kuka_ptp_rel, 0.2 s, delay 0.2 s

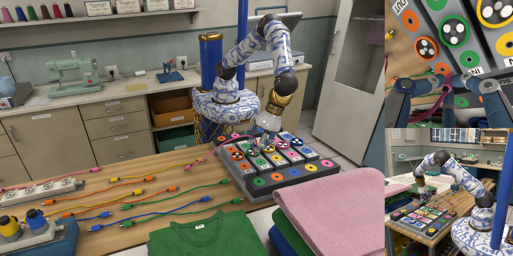R joints -25 44 -39 90 9 54 -40, 563 -100 120, -4 -33 -94, 87 45 -20, 10, tips 0 -14 144, 10 5 143, -12 6 144. Torso joints 583. Base. Camera 1183 -500 612, -85 22 -48, 28 96 -7

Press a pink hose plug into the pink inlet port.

PTP_REL {A1 0.08, A2 -0.03, A3 0.02, A4 0.03, A5 0.02, A6 -0.03, A7 -0.08}
GRIP(9.6)
SET_base({forward 0.6, left 40.0, turn_left 0.00})
